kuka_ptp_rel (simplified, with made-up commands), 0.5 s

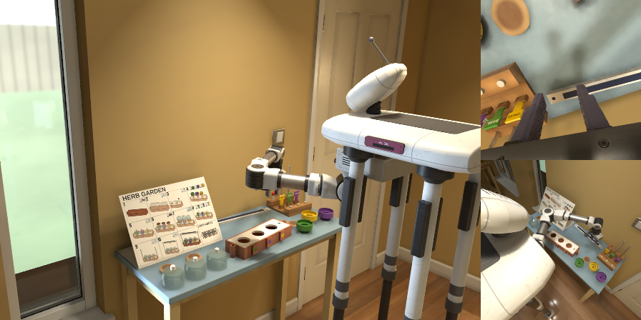R joints -43 91 88 105 94 85 128, 759 -97 143, 14 -6 -99, 18 98 -3, 42. Torso joints 683. Base. Camera -710 1349 900, 74 -62 -28, -64 -77 3

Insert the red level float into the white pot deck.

PTP_REL {A1 15.99, A2 -1.55, A3 1.06, A4 -18.31, A5 4.38, A6 -4.27, A7 9.97}
SET_torso({t1 0.9})
